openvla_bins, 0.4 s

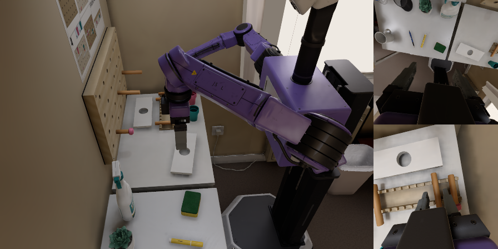R -110 -186 1559, -41 69 59, -6 -67 74, 37. L -18 21 778, 2 74 67, -7 -67 74, 94. Base. Camera 1723, -2 -74 -67

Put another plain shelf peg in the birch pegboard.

128 128 128 128 128 128 99 128 128 128 128 128 128 255 128 128 128
